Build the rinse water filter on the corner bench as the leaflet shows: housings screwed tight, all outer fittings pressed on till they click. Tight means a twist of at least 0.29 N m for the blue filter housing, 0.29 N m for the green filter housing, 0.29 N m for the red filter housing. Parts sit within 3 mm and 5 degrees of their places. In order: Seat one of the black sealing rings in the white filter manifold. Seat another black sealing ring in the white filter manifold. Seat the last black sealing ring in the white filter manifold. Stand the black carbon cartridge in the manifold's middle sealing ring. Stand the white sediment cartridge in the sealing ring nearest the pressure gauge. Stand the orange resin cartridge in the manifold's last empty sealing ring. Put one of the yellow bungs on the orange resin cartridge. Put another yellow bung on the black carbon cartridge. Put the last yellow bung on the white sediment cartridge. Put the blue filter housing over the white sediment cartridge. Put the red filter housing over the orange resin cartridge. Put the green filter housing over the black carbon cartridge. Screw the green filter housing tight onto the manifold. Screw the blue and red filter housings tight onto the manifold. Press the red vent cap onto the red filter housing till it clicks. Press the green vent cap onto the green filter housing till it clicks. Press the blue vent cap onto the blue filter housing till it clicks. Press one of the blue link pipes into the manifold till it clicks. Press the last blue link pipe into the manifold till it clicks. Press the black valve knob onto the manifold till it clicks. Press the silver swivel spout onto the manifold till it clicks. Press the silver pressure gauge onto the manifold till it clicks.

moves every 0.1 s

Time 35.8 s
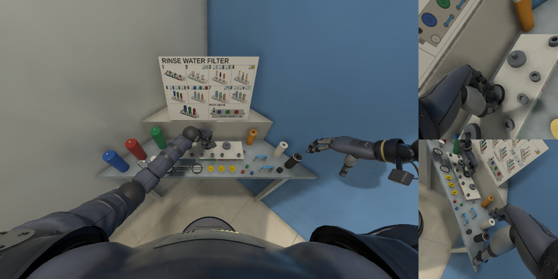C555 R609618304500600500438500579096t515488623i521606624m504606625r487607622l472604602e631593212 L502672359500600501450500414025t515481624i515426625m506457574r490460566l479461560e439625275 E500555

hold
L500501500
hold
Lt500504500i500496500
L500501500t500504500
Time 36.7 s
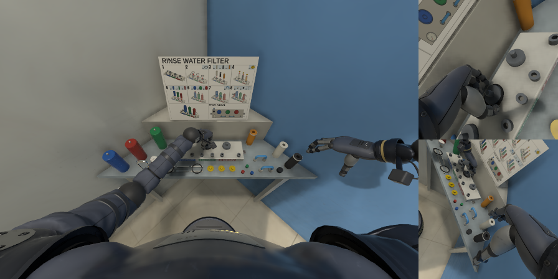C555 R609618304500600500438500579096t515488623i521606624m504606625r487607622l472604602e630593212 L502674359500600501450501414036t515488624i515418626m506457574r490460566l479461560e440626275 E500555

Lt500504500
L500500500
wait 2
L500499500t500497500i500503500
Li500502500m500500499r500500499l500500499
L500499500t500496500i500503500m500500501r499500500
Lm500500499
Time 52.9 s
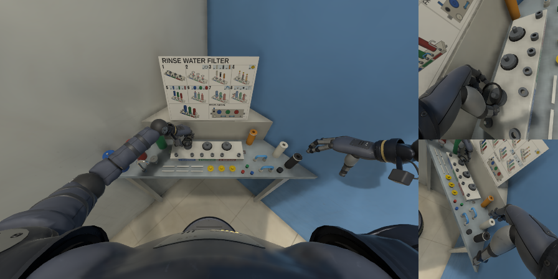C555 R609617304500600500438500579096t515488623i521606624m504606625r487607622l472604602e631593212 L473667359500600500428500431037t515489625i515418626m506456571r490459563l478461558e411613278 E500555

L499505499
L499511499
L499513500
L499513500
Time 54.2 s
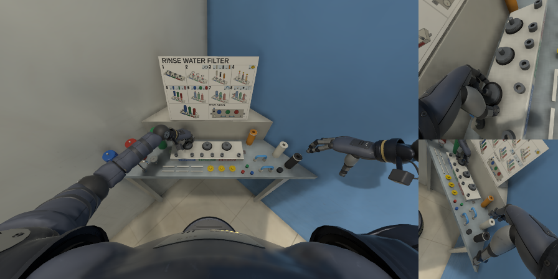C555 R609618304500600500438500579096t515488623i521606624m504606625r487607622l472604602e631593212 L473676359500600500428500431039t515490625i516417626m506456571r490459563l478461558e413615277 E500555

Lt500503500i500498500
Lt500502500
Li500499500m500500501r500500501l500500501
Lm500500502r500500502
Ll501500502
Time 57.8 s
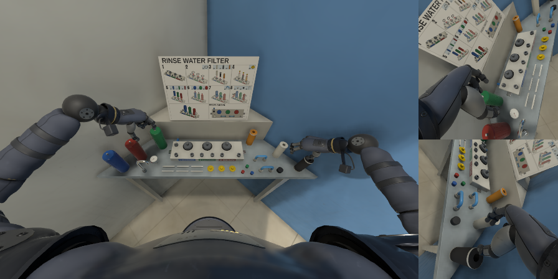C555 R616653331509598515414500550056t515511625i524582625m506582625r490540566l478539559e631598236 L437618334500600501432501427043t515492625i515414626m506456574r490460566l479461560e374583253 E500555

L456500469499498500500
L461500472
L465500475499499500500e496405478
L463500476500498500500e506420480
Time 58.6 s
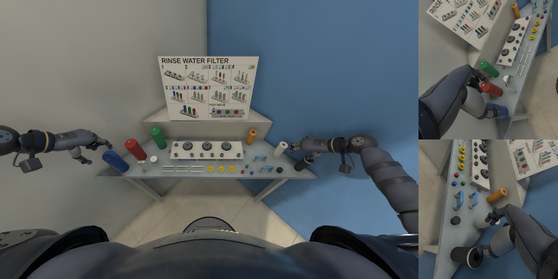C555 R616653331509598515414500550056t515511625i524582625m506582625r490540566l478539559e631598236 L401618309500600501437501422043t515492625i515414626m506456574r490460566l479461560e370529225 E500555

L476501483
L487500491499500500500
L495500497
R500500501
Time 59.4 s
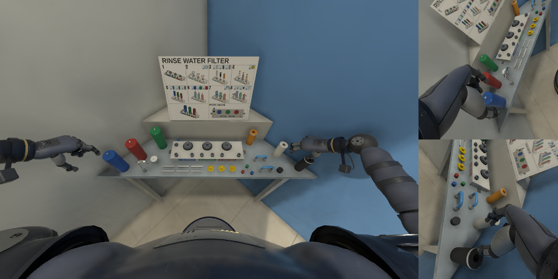C555 R616653331509598515414500550056t515511625i524582625m506582625r490540566l478539559e632598236 L394618304500600500438500422043t515492625i515414626m506456574r490460566l479461560e372528220 E500555

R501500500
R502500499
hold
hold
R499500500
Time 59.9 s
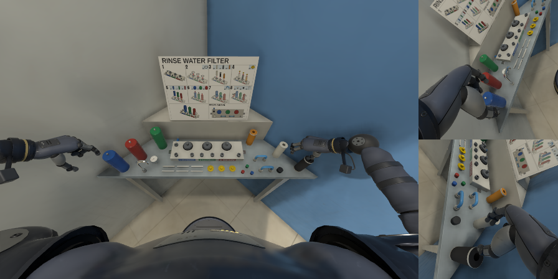C555 R616653330509598515414500550056t515511625i524582625m506582625r490540566l478539559e632598236 L394618304500600500438500422043t515492625i515414626m506456574r490460566l479461560e372528220 E500555

hold
R503499499503500499500
R508498497506500496500
R513497494510500494500 L500500499
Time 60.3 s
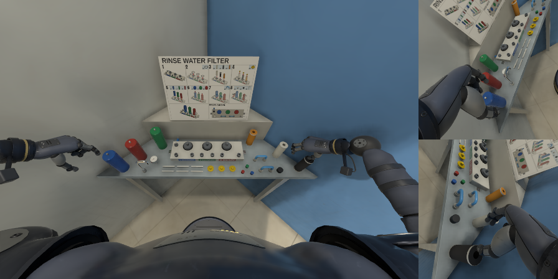C555 R617653330510598518414500550056t515511625i524582625m506582625r490540566l478539559e632597233 L394618304500600500438500422043t515492625i515414626m506456574r490460566l479461560e372528220 E500555

R517496492514500493500
R517497491515500492500
R515499492514500491500
R512504494510500493500
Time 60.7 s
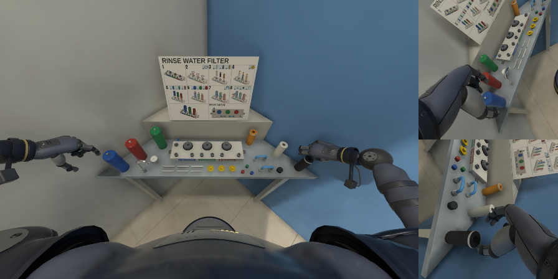C555 R625651328523589539414500550056t515511625i524582625m506582625r490540566l478539559e630598222 L394618304500600500438500422043t515492625i515414626m506456574r490460566l479461560e372528220 E500555

R509508497505500497500
R506507499
hold
R500500499
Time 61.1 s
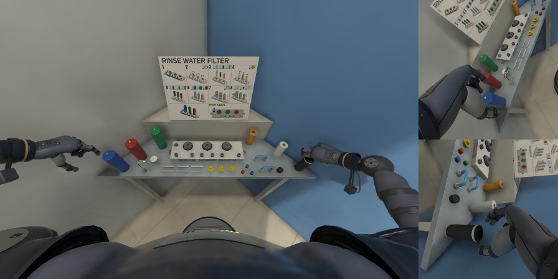C555 R628653327525587543414500550056t515511625i524582625m506582625r490540566l478539559e628600219 L394618304500600500438500422043t515492625i515414626m506456574r490460566l479461560e372528220 E500555

L500500500
R499500500
R499507501
R500515500 L500500500
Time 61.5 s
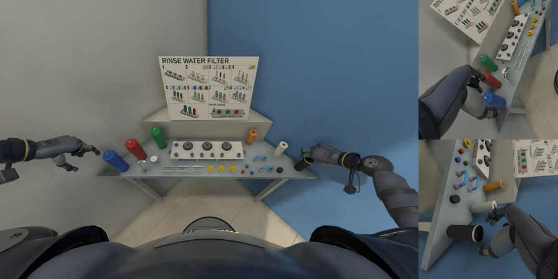C555 R628654327525587543414500550056t515511625i524582625m506582625r490540566l478539559e628601219 L394618304500600500438500422043t515492625i515414626m506456574r490460566l479461560e372528220 E500555

R500520500
R500520500
R500518500500500499500
R500513500
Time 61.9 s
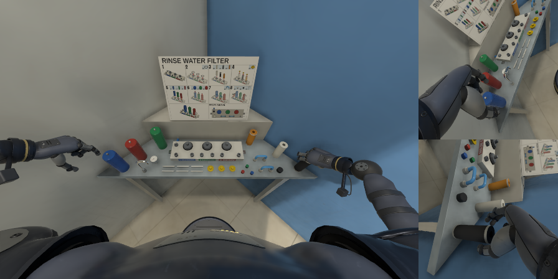C555 R628662327525587543414500550056t515511625i524582625m506582625r490540566l478539559e625604220 L394618304500600500438500422043t515492625i515414626m506456574r490460566l479461560e372528220 E500555

R500507499
hold
R500501500
Rt500504500i500497500m500497500
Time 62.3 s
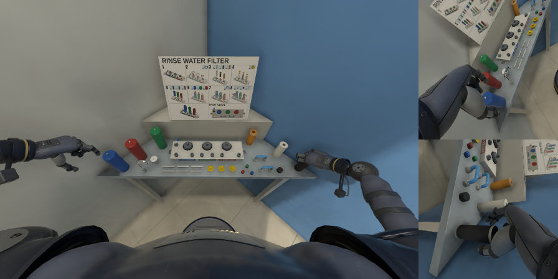C555 R628665326526586543414501550056t515511625i524582625m506582625r490540566l478539559e625605221 L394618304500600500438500422043t515492625i515414626m506456574r490460566l479461560e372528220 E500555

R500500500t500506500i500495500m500495500
Ri500495500m500495500
Rt500505500i500495500m500495500
Rt500504500i500495500m500495500
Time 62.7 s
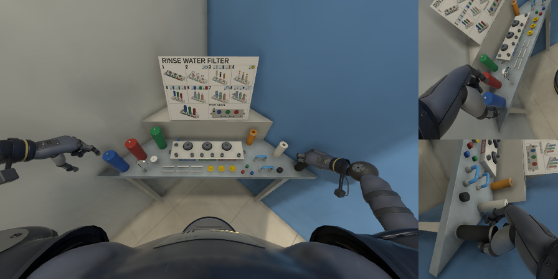C555 R628665327526587543414501550045t515517625i524577625m506576625r490540566l478539559e625605221 L394618304500600500438500422043t515492625i515414626m506456574r490460566l479461560e372528220 E500555

Rt500504500i500495500m500495500
Rt500504500i500495500m500495500
Rt500505500i500495500m500495500
Rt500500499i500495500m501500500
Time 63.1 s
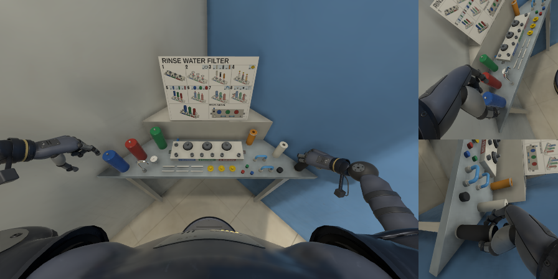C555 R628665327526586543414501550036t515520625i524571626m506571626r490540566l478539559e625605221 L394618304500600500438500422043t515492625i515414626m506456574r490460566l479461560e372528220 E500555

Rt500503499i500499499m500499499
Rt501511498i500497499m500496499r500500499l501501499
Rt501518497i499494499m500493498r500500497l501500497
R500499500t501519496i499492498m500492497
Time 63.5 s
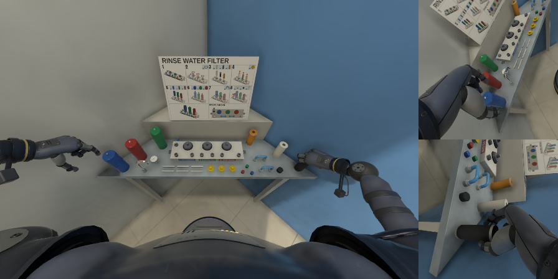C555 R628665327526587543414501550034t515522624i524571625m506571625r490540565l479539558e625605221 L394618304500600500438500422043t515492625i515414626m506456574r490460566l479461560e372528220 E500555

R500496500i499491498m500491497r500500497l501500497
R500493500i499490498r500500497
R500491500l501501498
R500491500r500500497l500500498
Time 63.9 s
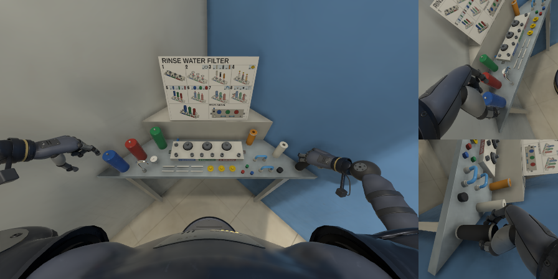C555 R628662326526587543414501550033t515522624i524570625m507570625r490540561l480539555e625604220 L394618304500600500438500422043t515492625i515414626m506456574r490460566l479461560e372528220 E500555

R500494500
Rr500500497l500500498
hold
hold
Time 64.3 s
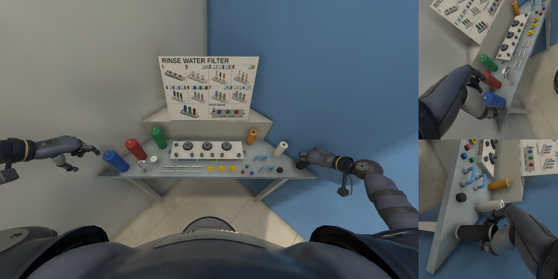C555 R628661326526587543414501550033t515522624i524570625m507570625r491540558l479540552e626604220 L394618304500600500438500422043t515492625i515414626m506456574r490460566l479461560e372528220 E500555

R500489500r499501499l500501499
R499476500
R495463501
R487458503t502518496r500501499l500501499
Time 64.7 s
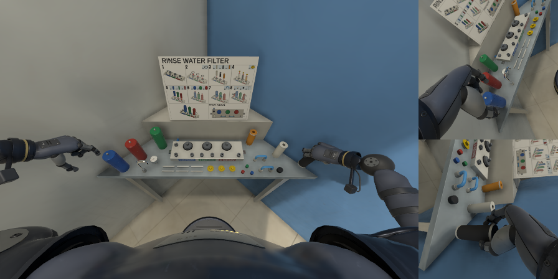C555 R627652327526586543414500550033t515522624i524570625m507570625r490541557l479540552e628600219 L394618304500600500438500422043t515492625i515414626m506456574r490460566l479461560e371528220 E500555

R470469507
R454484511500500501500
R446493514r500502499l500501500
R444498515
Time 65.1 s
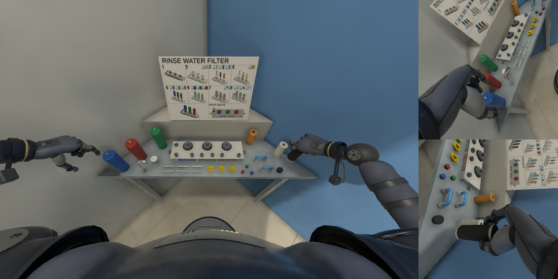C555 R606643332525587543414500550033t515522624i524570625m507570625r490542556l478542551e630598223 L394618304500600500438500422043t515492625i515414626m506456574r490460566l479461560e372528220 E500555

R444500514500500501500
R445499513
R446499513
R445499513500499501500e473531528
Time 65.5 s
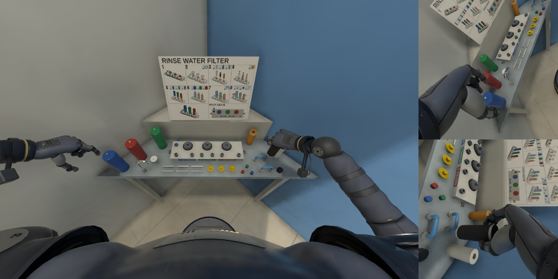C555 R585643337525587543414500551033t515522624i524570625m507570625r490543556l478542551e624607234 L394618304500600500438500422043t515492625i515414626m506456574r490460566l479461560e372528220 E500555

R444499513e468532530
R444499514500500501500e465529530
R444499514500500501500e463525530
R445499513e461521530
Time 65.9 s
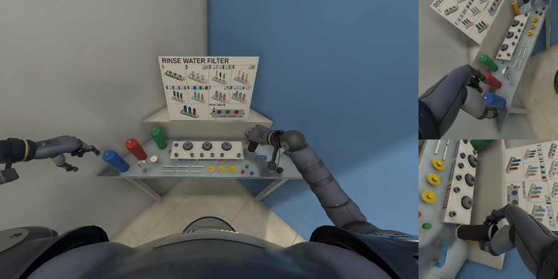C555 R557643344524587542413499550033t515522624i524570625m507570625r490543556l478542551e609620247 L394618304500600500438500422043t515492625i515414626m506456574r490460566l479461560e372528220 E500555

R445499513e460518529
R445499513500500501500e458515528
R445500513e457512526
R445500513e457509525
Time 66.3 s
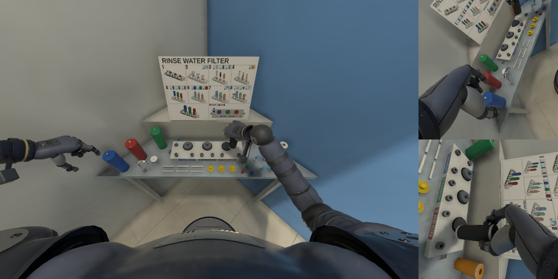C555 R533643350523588542414499550033t515522624i524570625m507570625r490543556l478542551e590627260 L394618304500600500438500422043t515492625i515414626m506456574r490460566l479461560e372528220 E500555

R445499513500500501500e456505524
R445499513e463499526
R447499513500499501500e477490532
R452501512e486484535
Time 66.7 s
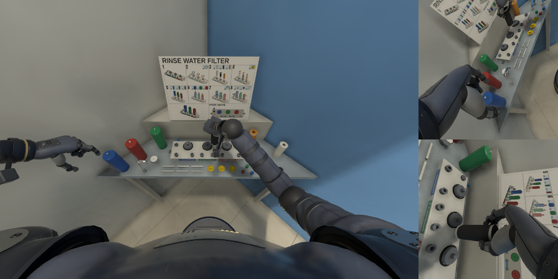C555 R512642355523588542413499550033t515522624i524570625m507570625r490543556l478542551e575627272 L394618304500600500438500422043t515492625i515414626m506456574r490460566l479461560e372528220 E500555

R466505508e493487525
R482509504e495494511
R493507501 L501499500
hold
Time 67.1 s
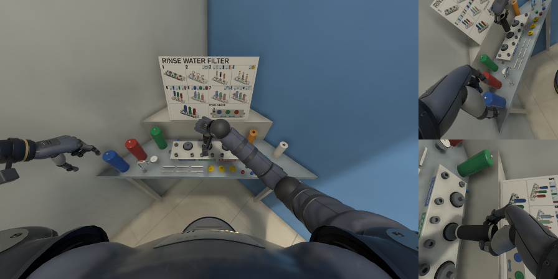C555 R501645358522588542413499550033t515522624i524570625m507570625r490543556l478542551e572623279 L394618304500600500438500422043t515492625i515414626m506456574r490460566l479461560e372528220 E500555

hold
L500500499
hold
hold
hold
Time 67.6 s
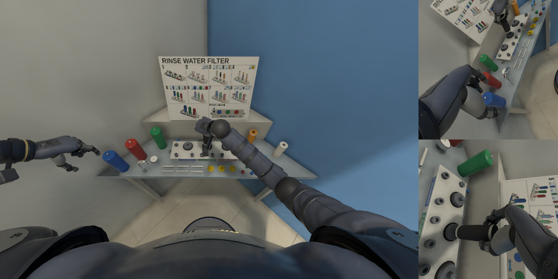C555 R501645358522588542413498550033t515522624i524570625m507570625r490543556l478542551e572623279 L394618304500600500438500422043t515492625i515414626m506456574r490460566l479461560e372528220 E500555

R500502501
R500506502
R500508501
R500508500
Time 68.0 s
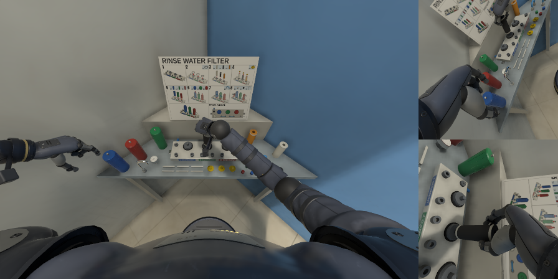C555 R501648358522588542413498550033t515522624i524570625m507570625r490543556l478542551e572624279 L394618304500600500438500422043t515492625i515414626m506456574r490460566l479461560e372528220 E500555

R500508500
R500508500
R500508499
R500507499
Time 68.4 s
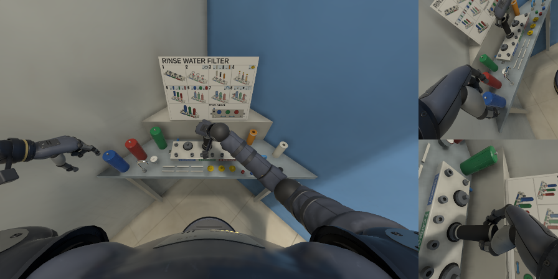C555 R501651358522588542413498550033t515522624i524570625m507570625r490543556l478542551e571624278 L394618304500600500438500422043t515492625i515414626m506456574r490460566l479461560e372528220 E500555

R500504500
hold
R500500500
hold
Rt501514497i499493498m500494498
Rt500505499i500498499m500498499
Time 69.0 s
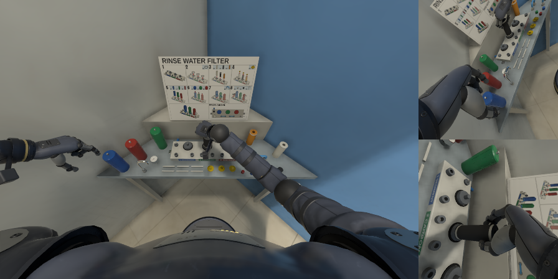C555 R501653358522588542413498550034t515522624i524570625m507570625r490543556l478542551e571624277 L394618304500600500438500422043t515492625i515414626m506456574r490460566l479461560e372528220 E500555

Rt500499500i500501500m500501500
Rt500498500i500502500m500502500
Rt500497500i500503500m500503500
Rt500496500i500504500m500504500
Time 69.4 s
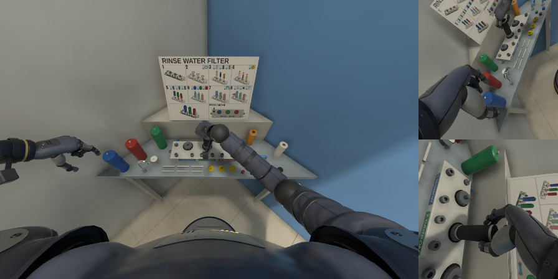C555 R501653358522588542413498550040t515519624i524573625m507573625r490543556l478542551e571624277 L394618304500600500438500422043t515492625i515414626m506456574r490460566l479461560e372528220 E500555

Rt500493500i500509500m500508500r500498504l501498503
Rl500499503
Ri499505500r500498507l500499504
Rt500499500r500500504l500499502
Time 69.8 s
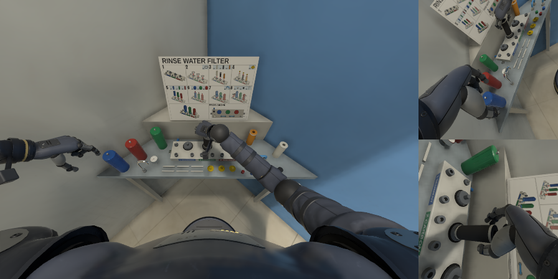C555 R501653358522588542413498550053t515513625i524581625m507581625r490541562l478541555e571624277 L394618304500600500438500422043t515492625i515414626m506456574r490460566l479461560e372528220 E500555

Rr500500504l501498504
R501500500
Rr500500502l501499503
Rr500500502
hold
R500498500t500499500i500501500m500502500r500499501l500500501
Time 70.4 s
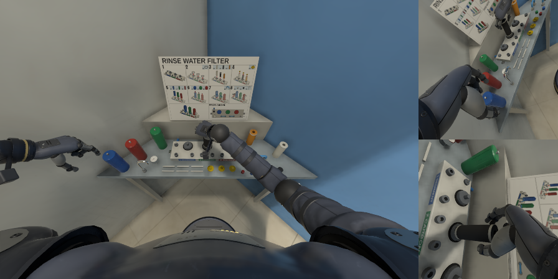C555 R501653358522588542413498550054t515512625i523581625m507581625r490541566l479539559e572624277 L394618304500600500438500422043t515492625i515414626m506456574r490460566l479461560e372528220 E500555

R500490500
R502480500
R512472499499501500500e513491510
R526469497e524490509
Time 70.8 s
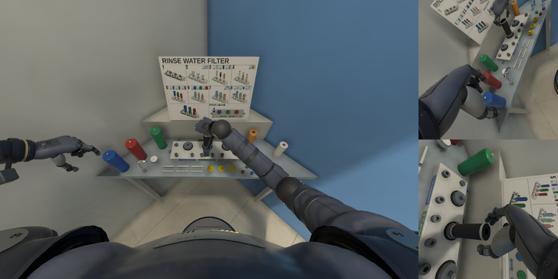C555 R504645358522588541414498550056t515512625i523582625m507583625r490540566l479539559e574622280 L394618304500600500438500422043t515492625i515414626m506456574r490460566l479461560e372528220 E500555

R540478496498502500500e532493499
R551490495498503501500e538495490
R555496495498503501500
R555498495498503501500
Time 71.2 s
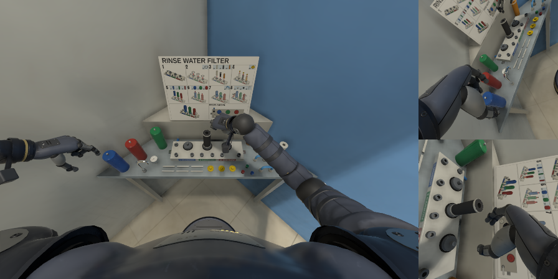C555 R524638356523589538415499553056t515512625i523582625m507583625r490540566l479539559e590620276 L394618304500600500438500422043t515492625i515414626m506456574r490460566l479461560e372528220 E500555

R555498495498503501500
R554500495497503501500
R554501495497503501500
R555503495498503501500
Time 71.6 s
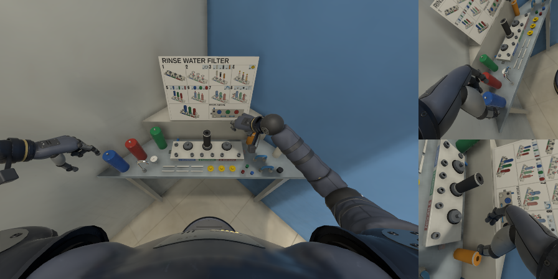C555 R548638354523591534418499557056t515512625i523582625m507583625r490540566l479539559e608614267 L394618304500600500438500422043t515492625i515414626m506456574r490460566l479461560e372528220 E500555

R555505495498503501500
R555506494498503501500
R554507495498502501500
R554509495498502500500
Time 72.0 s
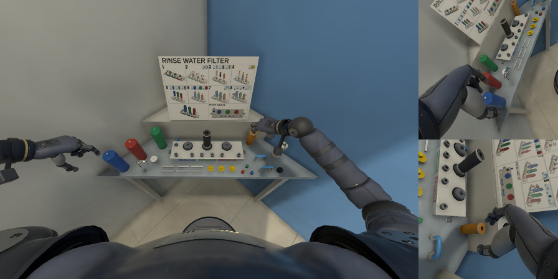C555 R572641351522592531420499560056t515512625i523582625m507583625r490540566l479539559e622606257 L394618304500600500438500422043t515492625i515414626m506456574r490460566l479461560e372528220 E500555

R554510495498503500500e521481478
R553511495498503501500e517482480
R550512495498503501500e515483484
R545514496498503501500
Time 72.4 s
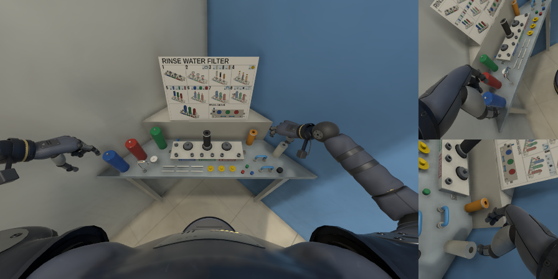C555 R595646349523594527423500563056t515512625i523582625m507583625r490540566l479539559e630597248 L394618304500600500438500422043t515492625i515414626m506456574r490460566l479461560e372528220 E500555

R529517497
R512518499
R502512500
R500504500
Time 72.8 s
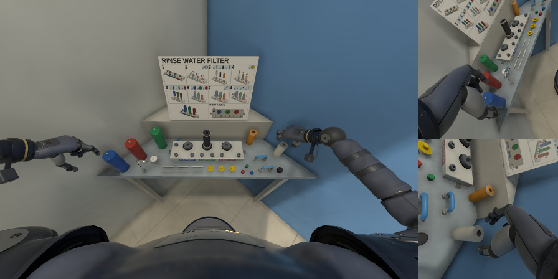C555 R603652348522594526424500564056t515512625i523582625m507583625r490540566l479539559e631597246 L394618304500600500438500422043t515492625i515414626m506456574r490460566l479461560e372528220 E500555

hold
hold
R500508499
R500517500
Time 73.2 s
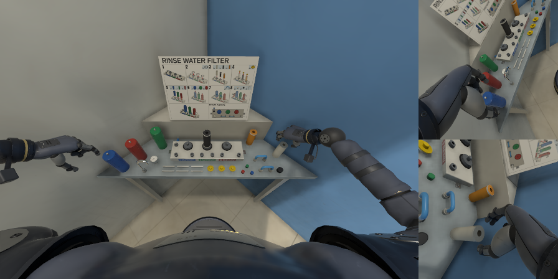C555 R603654348522594526424500564056t515512625i523582625m507583625r490540566l479539559e631597246 L394618304500600500438500422043t515492625i515414626m506456574r490460566l479461560e372528220 E500555

R500522500
R500521500
R499518499
R500514499
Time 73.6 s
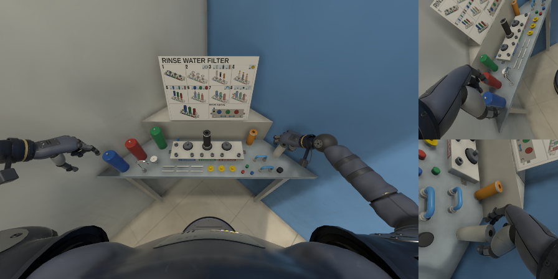C555 R603663348522594526424501564056t515512625i523582625m507583625r490540566l479539559e628601246 L394618304500600500438500422043t515492625i515414626m506456574r490460566l479461560e372528220 E500555

R500507500
R500502500
hold
Rt500504500i500496500m499496500
Rt500505500i500495500m499495500
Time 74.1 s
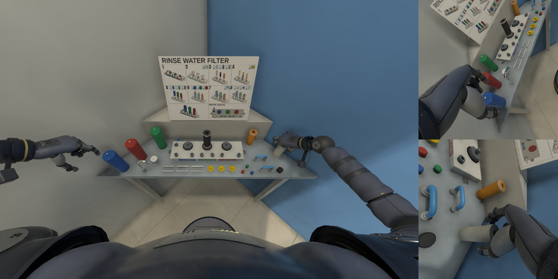C555 R603665348522594526424500564054t515512625i523581625m507582625r490540566l479539559e628602246 L394618304500600500438500422043t515492625i515414626m506456574r490460566l479461560e372528220 E500555

Rt500505500i500495500m500495500
Rt500504500i500495500m500495500
Rt500504500i500495500m500495500
Rt500504500i500495500m500495500
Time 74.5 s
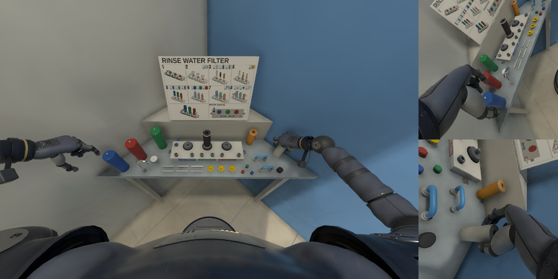C555 R603665348522594526424500564042t515518625i523574625m506575625r490540566l479539559e628602246 L394618304500600500438500422043t515492625i515414626m506456574r490460566l479461560e372528220 E500555

Rt500504500i500495500m500495500
Rt500504500i500495500m500495500
Rt500500499i500495500m500495500
Rt500505499i500499499m500499499
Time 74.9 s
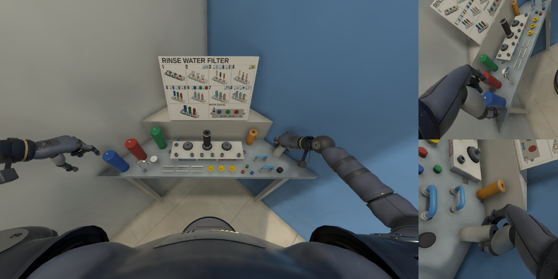C555 R603665348522594526424500564036t515519625i524570626m506570625r490540566l479539559e628602246 L394618304500600500438500422043t515492625i515414626m506456574r490460566l479461560e372528220 E500555

Rt501512498i500497499m500497499r500501498l500501498
Rt501520496i499495498m500495498r500500497l501500497
R500499500i499492498m500493497r500500497l501500497
R500496500i499491498m500491497r500500497l501501497
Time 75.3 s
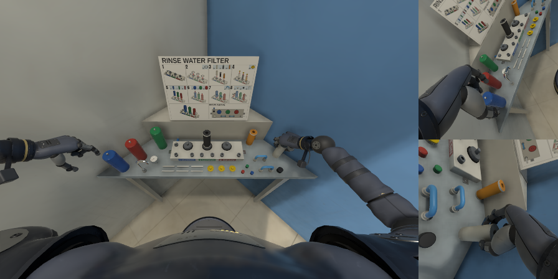C555 R603665348522594526424500564033t515522624i524570625m506571625r490540564l479539557e628602246 L394618304500600500438500422043t515492625i515414626m506456574r490460566l479461560e372528220 E500555

R500492500r500500497l500500497
R500491500r500500497l500500498
R500492500t502517496r500500497l500500498
hold
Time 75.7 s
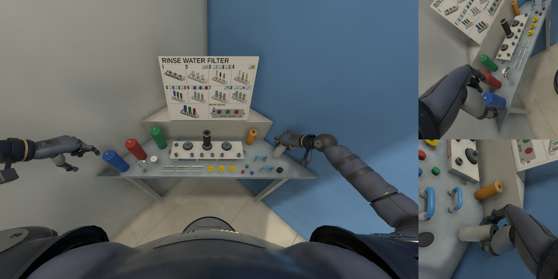C555 R603661348523594526424500564033t515522624i524570625m507571625r491540560l479539554e629601246 L394618304500600500438500422043t515492625i515414626m506456574r490460566l479461560e372528220 E500555

R500498500r500501497l500501498
hold
hold
R500490500r499501499l500501499
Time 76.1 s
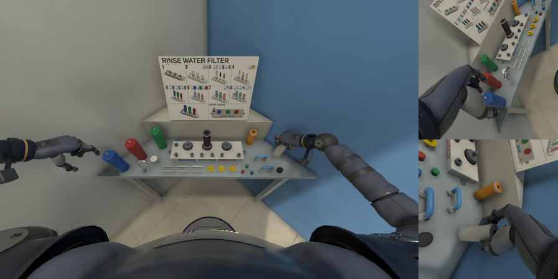C555 R603661348522594526424500564033t515522624i524570625m507571625r491541557l479540552e629600246 L394618304500600500438500422043t515492625i515414626m506456574r490460566l479461560e372528220 E500555

R499477499
R495464498
R488459495r500501499l500501500
R472469488
